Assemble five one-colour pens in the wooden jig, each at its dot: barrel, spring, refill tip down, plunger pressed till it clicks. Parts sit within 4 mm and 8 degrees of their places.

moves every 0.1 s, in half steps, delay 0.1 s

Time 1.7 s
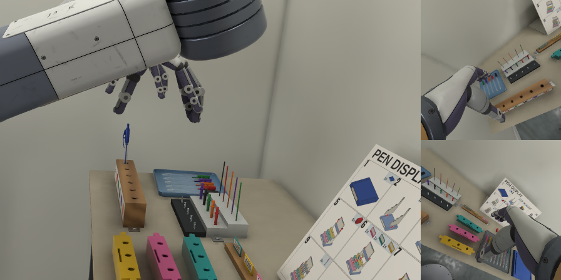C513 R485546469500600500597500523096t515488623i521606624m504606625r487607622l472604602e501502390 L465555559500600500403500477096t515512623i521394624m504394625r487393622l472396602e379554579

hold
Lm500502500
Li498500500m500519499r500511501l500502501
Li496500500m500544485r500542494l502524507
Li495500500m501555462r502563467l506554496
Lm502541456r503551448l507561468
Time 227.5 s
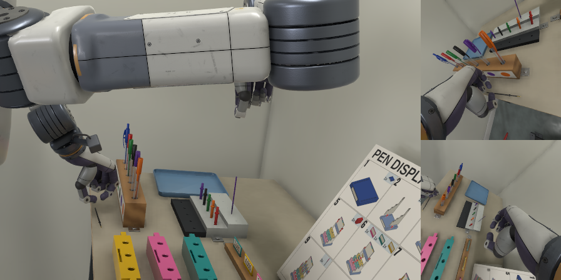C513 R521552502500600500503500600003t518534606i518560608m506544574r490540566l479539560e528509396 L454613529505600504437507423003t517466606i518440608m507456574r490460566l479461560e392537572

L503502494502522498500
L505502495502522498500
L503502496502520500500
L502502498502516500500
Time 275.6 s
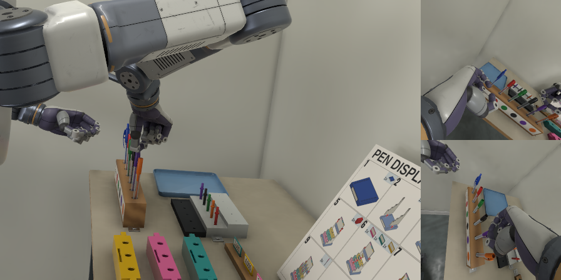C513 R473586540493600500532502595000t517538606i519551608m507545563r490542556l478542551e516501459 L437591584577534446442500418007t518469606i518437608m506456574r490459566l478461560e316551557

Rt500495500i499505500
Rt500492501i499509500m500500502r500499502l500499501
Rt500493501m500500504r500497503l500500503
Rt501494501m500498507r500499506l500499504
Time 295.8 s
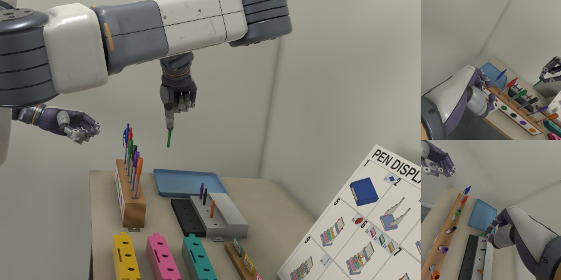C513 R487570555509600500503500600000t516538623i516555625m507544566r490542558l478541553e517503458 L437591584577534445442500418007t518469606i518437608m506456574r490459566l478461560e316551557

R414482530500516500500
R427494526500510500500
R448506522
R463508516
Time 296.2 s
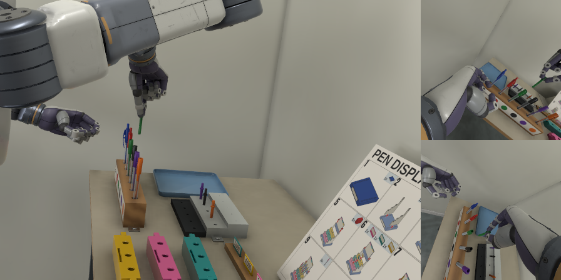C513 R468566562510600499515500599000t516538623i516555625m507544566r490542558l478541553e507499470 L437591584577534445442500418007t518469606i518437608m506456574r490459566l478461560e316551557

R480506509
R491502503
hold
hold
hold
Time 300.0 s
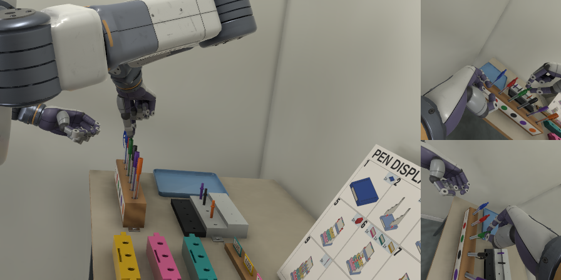C513 R465579563512599508513491599000t515538623i516555625m507544566r490542558l478541553e505505474 L437591584577534446442500418007t518469606i518437608m506456574r490459566l478461560e316551557

R498500500
hold
Rt500502500i500498500
Rt500499500i500499500
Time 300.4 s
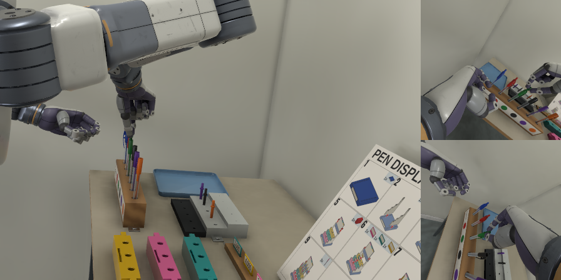C513 R464579563512599508513491599000t515538623i516555625m507544566r490542558l478541553e505505474 L437591584577534446442500418007t518469606i518437608m506456574r490459566l478461560e316551557

Rt500498500i500502500
Rt500496500i500504500
Ri499505500
Rt500497500i499504500m500500502r500500502l500499501
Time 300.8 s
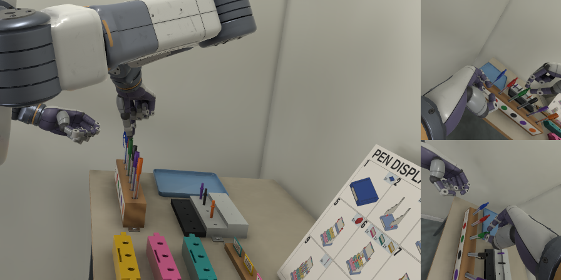C513 R464579563512599508513491599001t515535623i516558625m507544566r490542558l478541553e505505474 L437591584577534446442500418007t518469606i518437608m506456574r490459566l478461560e316551557

Rt500497500i499504500m500501503r500499504
Rt500497501m500500504r500499504l500500502
Rt500497501i500503501m500501504r500499505l500500502
Rm500500502
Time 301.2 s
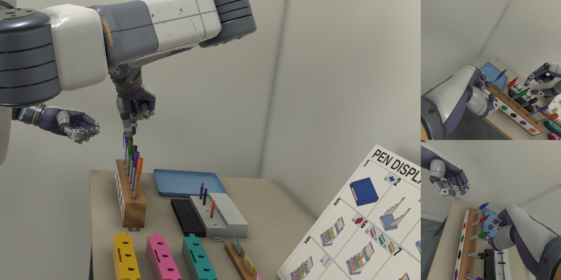C513 R464579563512599508513491599008t515531624i515563625m507544569r490541562l478540555e505505474 L437591584577534446442500418007t518469606i518437608m506456574r490459566l478461560e316551557

Ri500501500m500500502l500500502
Rm500500502r500500502
Rl501500502
R502498500t500503500i500497500m499499503l501499503
R515494496500498500500t500505499i500496499m500499501r500500499l501499502e506490491
R532492491498496500500t500503500i500497500m500499502r499500500l500499502e515488480
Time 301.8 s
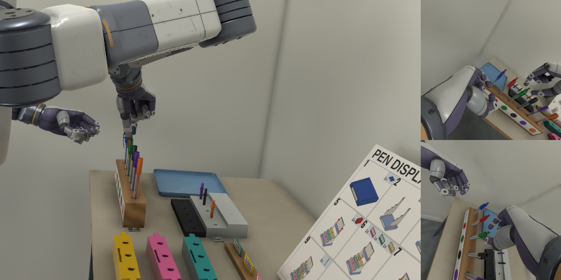C513 R464579563512599508513491599009t515530624i516564625m506544573r490540566l479540558e505505474 L437591584577534446442500418007t518469606i518437608m506456574r490459566l478461560e316551557

R561506484496494501500t500503499i500498499m500499500r500500499l500500501e532498465
R587524478495492503500t500500501i500500501m500500501r500500501e544512453
R606536475493492503500t500503499i500498499m500500499r500500499l500500499e550518443
R610536474494490501500t500499501i500500501m500501500r500500501l501500500e546520445
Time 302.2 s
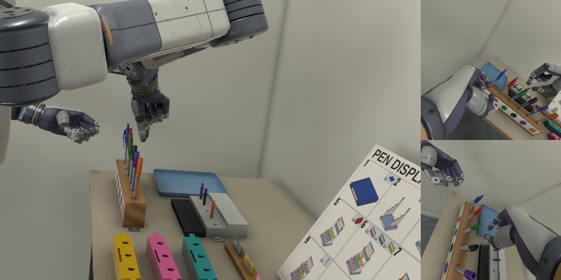C513 R475580560511599506510493599003t515534624i516560625m506543574r490540566l479539560e511505468 L437591584577534446442500418007t518469606i518437608m506456574r490459566l478461560e316551557

R610536474494490501500t500499500e539518450
R608540473494490501500m500500501e534522453
R601546478495492503500e529530462
R590554482496494501500e520534477
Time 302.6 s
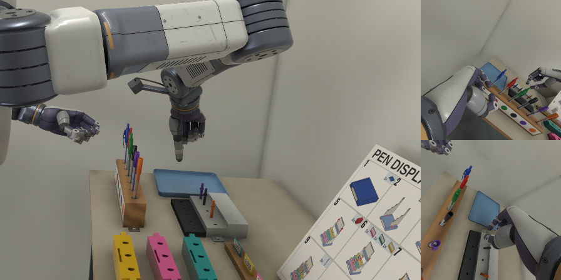C513 R497588555510599502503498600004t515534624i516560626m506544574r490540567l479539560e519509457 L437591584577534446442500418007t518469606i518437608m506456574r490459566l478461560e316551557

R566564491r500500499
R540566501498498500500
R516556503
R504536503
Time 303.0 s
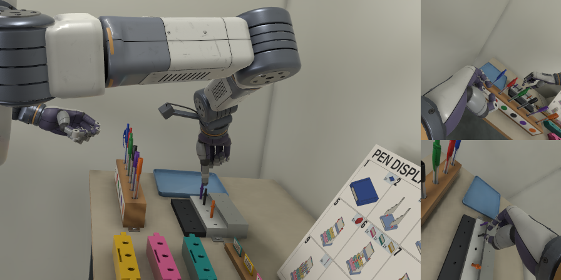C513 R510598552509600500500500600004t515533624i516560626m507543575r490540566l479539560e522517455 L437591584577534446442500418007t518469606i518437608m506456574r490459566l478461560e316551557

R500518500
hold
hold
hold
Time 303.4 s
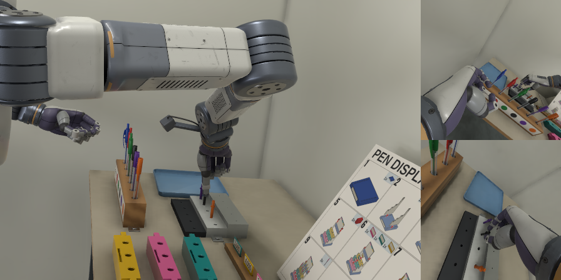C513 R512605553509600500500500600004t515533624i516560626m507543575r490540566l479539560e522520456 L437591584577534446442500418007t518469606i518437608m506456574r490459566l478461560e316551557

hold
Rt500502499i500497499
Rt501506499i501493498m500500497r500500498l500500498
Rt500501500i500498500m500500499r499500500l499500500
Rt500504499i500496499m500500498r500500499l500500499
Rm500500497r500500497l500500498
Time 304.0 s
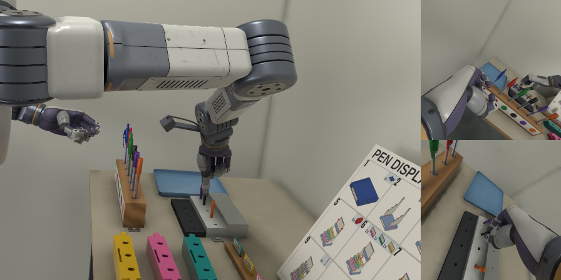C513 R511605553509600500500500600000t516537624i516556625m507543573r490540565l479539559e522520456 L437591584577534446442500418007t518469606i518437608m506456574r490459566l478461560e316551557

Rt500504499i501495499
Rm500500497r500500497l501500497
Rt500504499m500500497r500500497
Rt500505499m500500497l501501498
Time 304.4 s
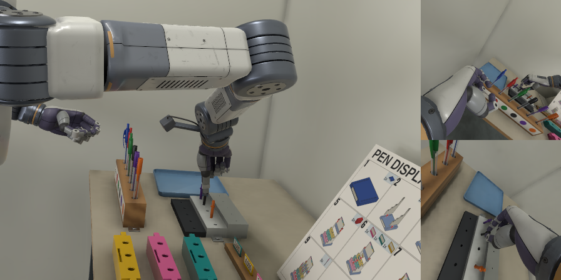C513 R511605553509600500500500600000t515537623i516555625m507544570r490540562l479539556e522520456 L437591584577534446442500418007t518469606i518437608m506456574r490459566l478461560e316551557

Rm500500497r500501498l500501498
Ri501496498m500501498
R500498500t501505499i501495498r500501499l500501499
R500484500r500501499l500501499
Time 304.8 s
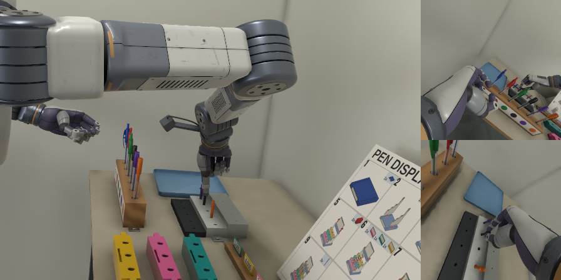C513 R511605553509600500500500600000t515538624i517555625m507544566r490540560l479540554e522520456 L437591584577534446442500418007t518469606i518437608m506456574r490459566l478461560e316551557

R500466500
R498448502e502468490
R494438501e499460492
R484422501e498452489
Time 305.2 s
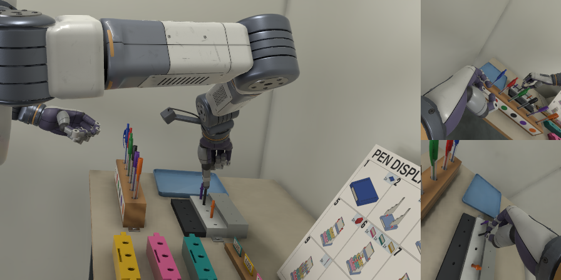C513 R511599553509600500500500600000t515538624i517555625m507545566r490541559l479541553e522517454 L437591584577534446442500418007t518469606i518437608m506456574r490459566l478461560e316551557

R471410501e493444491
R455408501500506500500
R438416498500512500500
R419432497500516500500
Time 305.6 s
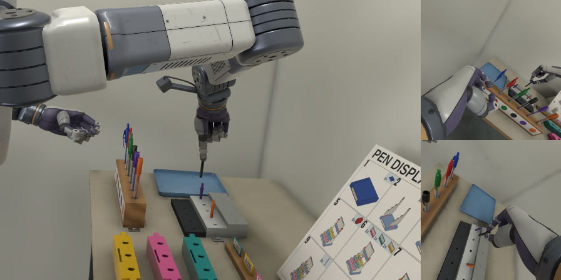C513 R506582553509600500501499600000t515538624i517555625m507545566r490541559l479541553e521506453 L437591584577534445442500418007t518469606i518437608m506456574r490459566l478461560e316551557

R407444497500520500500
R401454496500522500500e461446530
R399460495500524500500e453450537
R406472494500520500500e453460539
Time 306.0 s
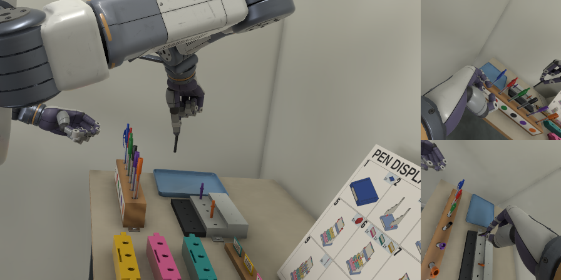C513 R489570552509600500514499599000t515538624i517555625m507545566r490541559l479541553e515496457 L437591584577534445442500418007t518469606i518437608m506456574r490459566l478461560e316551557

R412484495498516502500
R436498497
R454506498500504500500
R478508498
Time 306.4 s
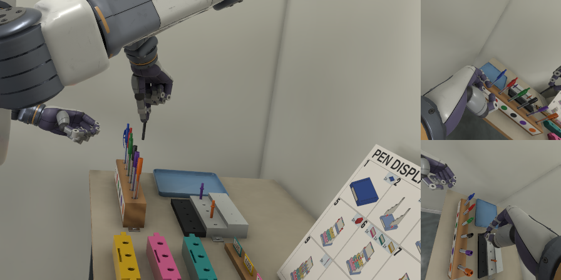C513 R471566551509600498525500597000t515538624i517555625m507545566r490541559l479541553e507490464 L437591584577534445442500418007t518469606i518437608m506456574r490459566l478461560e316551557

R492504499500500500500
R500500500
hold
hold
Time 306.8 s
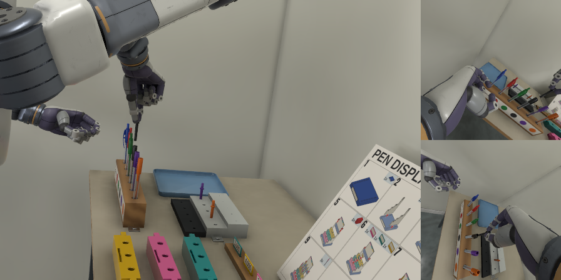C513 R468567551509600498526500597000t515538624i517555625m507545566r490541559l479541553e506490465 L437591584577534446442500418007t518469606i518437608m506456574r490459566l478461560e316551557

hold
R502506498504500501500
R503510496506500501500
R501512494508500503500t502505498i500496499r499501499
R501510496
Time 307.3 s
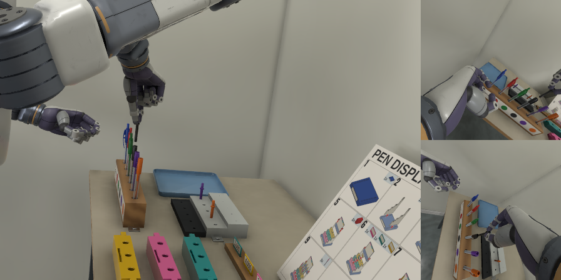C513 R469568551509600500526498597000t515538624i517555625m507545566r490541559l479541553e506490465 L437591584577534446442500418007t518469606i518437608m506456574r490459566l478461560e316551557

R502506498504500501500
hold
Rt500502500i500496499
Rm500499501r500500501l500499501
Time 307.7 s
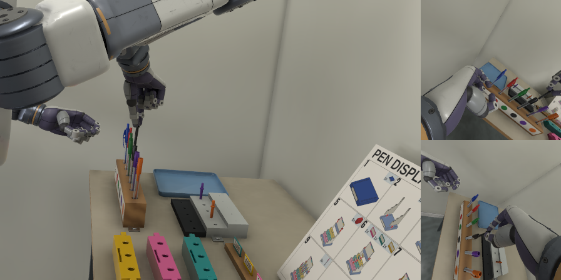C513 R469570550508600503526495597000t517539623i516556625m507545566r490542558l478541553e508491464 L437591584577534446442500418007t518469606i518437608m506456574r490459566l478461560e316551557

Rr500500502
R500502500m500499502l501499501
R500506500
R500510500
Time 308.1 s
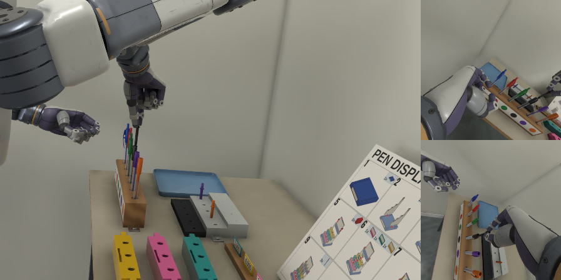C513 R469570550508600503526495597000t517538624i516555625m507544567r490542560l478540554e508492464 L437591584577534446442500418007t518469606i518437608m506456574r490459566l478461560e316551557

R500510500
R500508500
hold
Rt499504499r500499501l500500501
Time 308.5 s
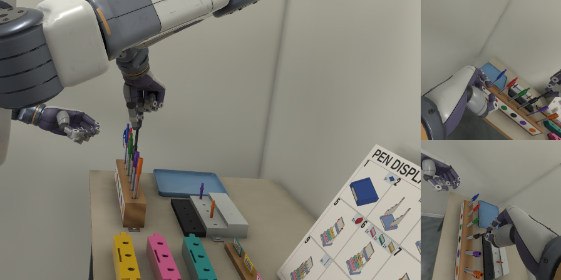C513 R469571550508600503526495597000t516538624i516555625m507543568r490542560l479540554e508492465 L437591584577534446442500418007t518469606i518437608m506456574r490459566l478461560e316551557

hold
Ri501496499
Rt500504499r500500499l500500499
R500500500m500501499
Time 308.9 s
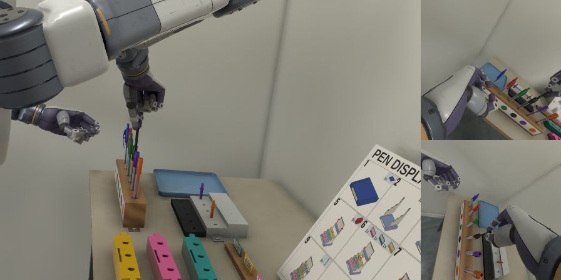C513 R469571550508600503526495597000t516539624i516555625m507543568r490541561l478540555e508492465 L437591584577534446442500418007t518469606i518437608m506456574r490459566l478461560e316551557

R500492500t500503499
R500488500t500502499i500497499m499500500l501500500e497486495
R502484500t500501499i500498499m500500502r500500501l501500501
R500486500t500501500r500500502l501500502
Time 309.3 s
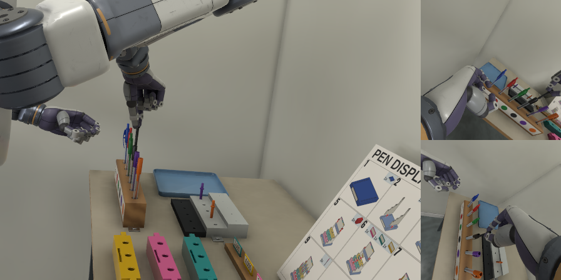C513 R469570550508600503526495597000t516538624i516555626m506544567r490541560l478540554e508491464 L437591584577534445442500418007t518469606i518437608m506456574r490459566l478461560e316551557

R500492500t500503499i500497499m500500502
Rt500504499
Rm500500499
Rr500500499l500500499
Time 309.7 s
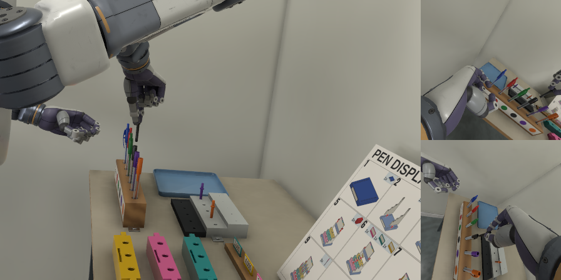C513 R469568550508600503526495597000t516538624i516555625m506544570r490541562l479540556e507490464 L437591584577534446442500418007t518469606i518437608m506456574r490459566l478461560e316551557

hold
hold
R500504500504500501500
R498508500506500501500
R498512498508500501500
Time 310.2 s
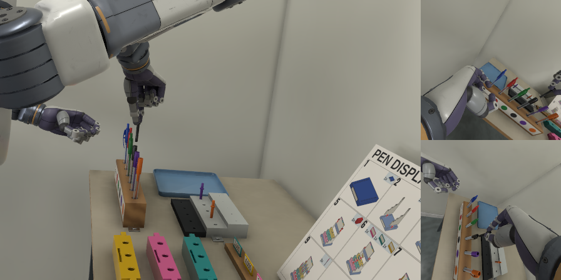C513 R469568550508600503526495597000t516538624i516555625m507544568r490541561l478540555e507490464 L437591584577534446442500418007t518469606i518437608m506456574r490459566l478461560e316551557

R498510498506500501500
R500506500504500501500
R500502500
hold
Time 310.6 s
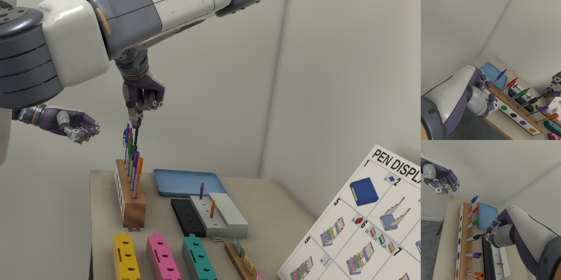C513 R469570550507599508526490596000t516538624i516555625m507544568r490541561l478540555e509492463 L437591584577534446442500418007t518469606i518437608m506456574r490459566l478461560e316551557

hold
R500506500
R500512502
R500512502
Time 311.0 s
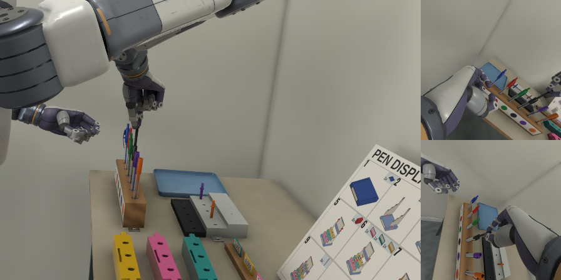C513 R468571550507599508526490596000t516538624i516555625m507544568r490541561l478540555e509492463 L437591584577534446442500418007t518469606i518437608m506456574r490459566l478461560e316551557

hold
hold
hold
R500514498
R502526498
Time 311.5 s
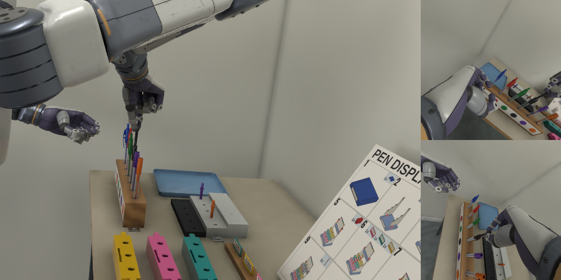C513 R468572550507599508526490596000t516538624i516555625m507544568r490541561l478540555e509493464 L437591584577534446442500418007t518469606i518437608m506456574r490459566l478461560e316551557

R502530498
R500524500
R498520502
R498518502
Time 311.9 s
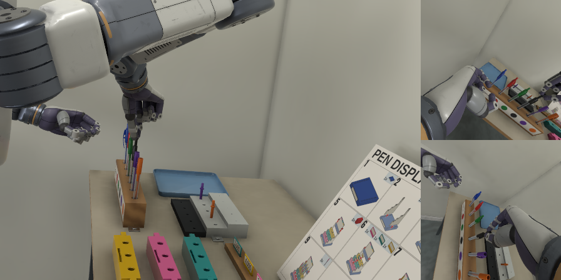C513 R469577550507599508526490596000t515538624i516555625m507544568r490541561l478540555e510497465 L437591584577534446442500418007t518469606i518437608m506456574r490459566l478461560e316551557

R500518500
hold
Ri501494498
Rt500504499i501493498m500500499r500500499
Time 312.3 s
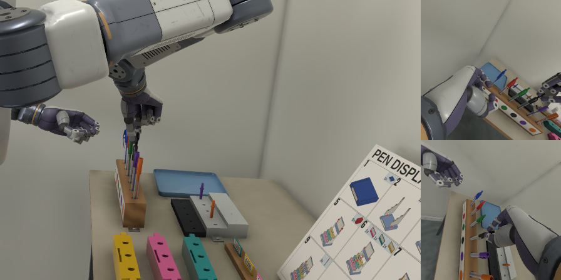C513 R468579551507599508526490596000t516538624i516556626m507544568r490541561l478540555e510498466 L437591584577534446442500418007t518469606i518437608m506456574r490459566l478461560e316551557

Rt500505499l500501499
Rt500502499i501498499l500500499
Rt500499500i500501500m500500501r500500501l500500501
Rt500497500i500503500r500500501l500499501
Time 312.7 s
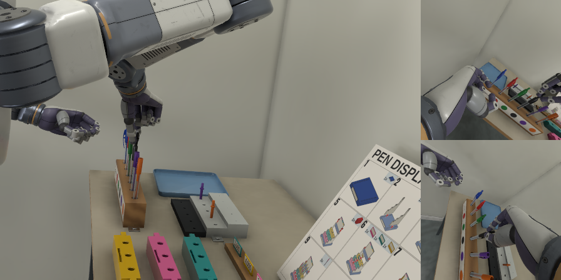C513 R468579550507599508526490596000t516539624i516555625m507544568r490541560l478540554e510499466 L437591584577534446442500418007t518469606i518437608m506456574r490459566l478461560e316551557

Rt500496500i499504500
Rt499492500i499508500m500500502r500500501l501500501
Rt499494500i499507500m500499503r500500502l501500502
Rm500499504l501499502
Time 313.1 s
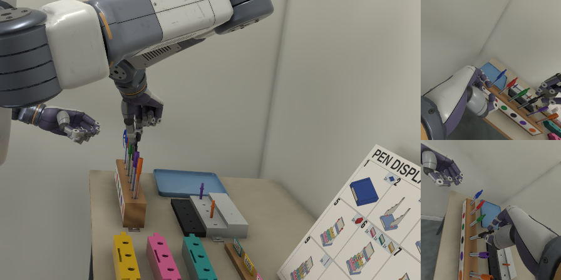C513 R469579550507599508526490596005t516532624i516561625m507544570r490541561l478540556e510499466 L437591584577534446442500418007t518469606i518437608m506456574r490459566l478461560e316551557

Rr500500502l500499502
Rm500500502r500500502l500500502
Rt500499500r500500502
Rm500500501
Rr500499501
Ri500499500r500499501
hold
R500494500
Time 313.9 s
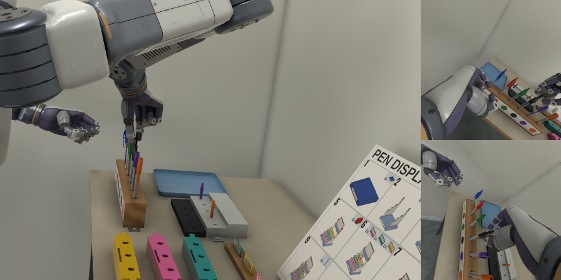C513 R469579550507599508526490596009t516530624i515564625m507543574r490540566l478539559e510499466 L437591584577534446442500418007t518469606i518437608m506456574r490459566l478461560e316551557

R500488500
R502486500
R502486500
Rl500500501
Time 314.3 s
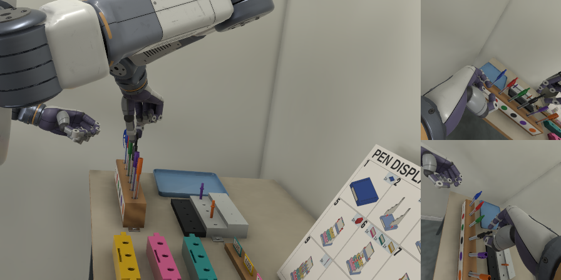C513 R469578550507599508526490596009t516530624i515564625m507543574r490540566l478539559e510498465 L437591584577534446442500418007t518469606i518437608m506456574r490459566l478461560e316551557

R500496502
hold
hold
hold
hold
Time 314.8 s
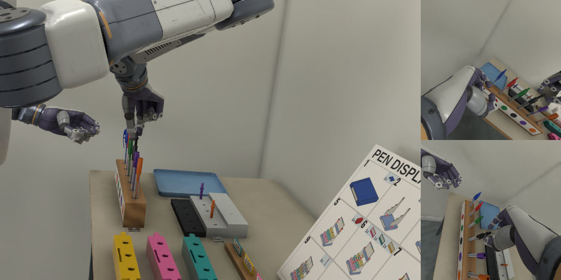C513 R469577551507599508526490596009t516530624i515564625m507543574r490540566l478539560e510497465 L437591584577534446442500418007t518469606i518437608m506456574r490459566l478461560e316551557

hold
R502500498
hold
hold
R502500500
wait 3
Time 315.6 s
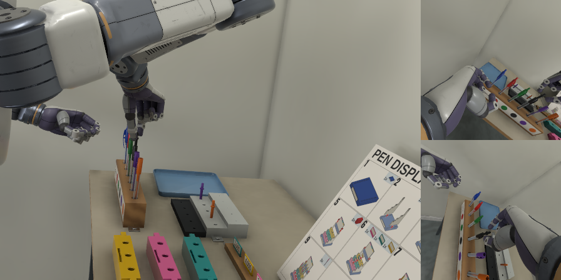C513 R469577550507599508526490596009t516530624i515564625m507543574r490540566l478539560e510497465 L437591584577534446442500418007t518469606i518437608m506456574r490459566l478461560e316551557

Rt499503500i500496500
hold
Rt499503500i500495500
Rt500503500i500495500
Rt500503500
